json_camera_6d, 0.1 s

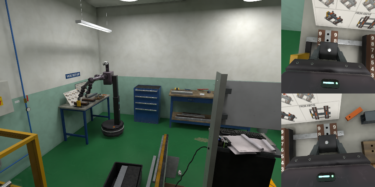R -1202 46 3442, -49 81 34, 25 -24 94, 48. L -1267 108 3198, -48 81 34, 25 -24 94, 48. Base. Camera 1052, 0 -97 -25
{"right": {"position": [-1.202, 0.046, 3.442], "rotation": [-0.836, -0.542, 0.085, 0.250, -0.240, 0.938], "gripper": 0.048}, "left": {"position": [-1.267, 0.108, 3.198], "rotation": [-0.838, -0.538, 0.087, 0.251, -0.239, 0.938], "gripper": 0.048}, "base": [0.000, 0.000, 0.000]}

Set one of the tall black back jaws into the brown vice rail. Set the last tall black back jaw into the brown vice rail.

{"right": {"position": [-1.201, 0.046, 3.442], "rotation": [-0.835, -0.543, 0.084, 0.250, -0.239, 0.938], "gripper": 0.038}, "left": {"position": [-1.266, 0.107, 3.198], "rotation": [-0.838, -0.539, 0.087, 0.251, -0.239, 0.938], "gripper": 0.038}, "base": [0.000, 0.000, 0.000]}
